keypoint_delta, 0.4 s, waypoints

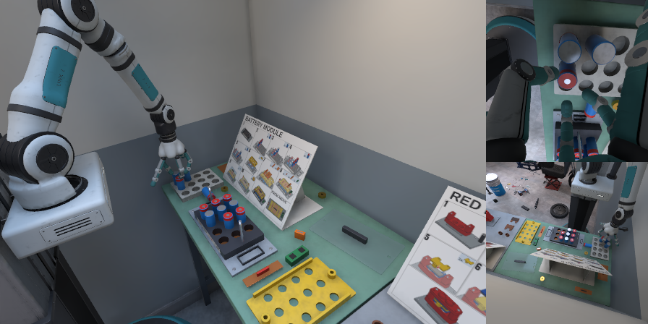R -323 557 943, 0 100 0, 95 0 -32, 45, tips 0 -30 146, 112 -36 130, 18 25 146, -18 25 146, -113 -37 129. Base. Camera 656, -5 49 87, 100 10 0

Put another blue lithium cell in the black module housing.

R500501501504500500495500502t500501500i500500499m499499500r501500500l499499499 B500500500
